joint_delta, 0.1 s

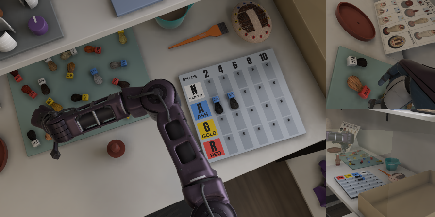R joints 78 15 -97 91 44 -59 47, 536 79 58, 11 -13 -99, 77 64 0, 19, tips 13 17 105, 12 61 106, 6 37 62, -9 34 55, -18 32 50. Torso joints 601. Base. Camera 177 -104 1130, 20 -12 -97, -52 -85 0

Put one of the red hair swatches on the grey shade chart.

R490487497488486500512499t500501500i500500500m500500500r500500500l500500500 B500500500
